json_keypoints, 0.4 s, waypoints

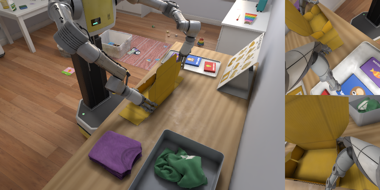R 578 -97 812, -12 74 -66, 97 -6 -24, 104, tips 6 -40 114, 31 137 120, 5 139 123, -12 144 108. L 562 344 864, -6 42 -91, -7 90 42, 104, tips 8 16 129, 25 -119 131, 6 -120 131, -12 -120 127. Base. Camera 1130 -756 1633, -48 55 -68, 75 66 0
{"right": {"points": [591.6, -186.1, 890.9, 517.5, -93.7, 826.2, 637.5, -100.8, 796.9], "thumb": [5.7, -39.6, 114.3], "index": [30.8, 137.1, 119.7], "middle": [5.1, 139.1, 123.1], "ring": [-11.8, 143.6, 108.2]}, "left": {"points": [569.4, 294.1, 972.4, 558.2, 400.2, 889.6, 566.8, 288.3, 837.5], "thumb": [8.0, 16.5, 129.5], "index": [24.9, -118.9, 131.2], "middle": [6.2, -119.7, 131.3], "ring": [-11.5, -120.1, 127.5]}, "base": [0.0, 0.0, 0.000]}

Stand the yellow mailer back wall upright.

{"right": {"points": [589.7, -184.4, 886.3, 516.6, -91.9, 820.5, 637.2, -98.4, 793.7], "thumb": [6.7, -37.6, 116.3], "index": [30.5, 133.8, 121.8], "middle": [4.9, 137.5, 124.0]}, "left": {"points": [571.7, 314.9, 964.8, 566.0, 423.8, 885.2, 567.9, 313.3, 829.8], "thumb": [7.9, 16.8, 129.7], "index": [24.8, -119.1, 131.4]}, "base": [0.1, 0.0, 0.000]}
